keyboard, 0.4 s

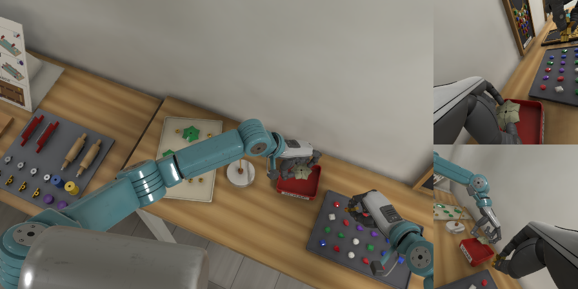R 254 987 311, -31 91 28, -17 -34 92, 0, tips 16 38 124, 17 55 125, 6 45 63. L 153 1081 447, 14 96 -26, -89 1 -45, 25, tips 17 -20 106, 16 -74 108, 7 -45 63. Base. Camera 2038, -6 89 44, 100 7 0

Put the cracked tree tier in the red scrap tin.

L> d1 f4 x15
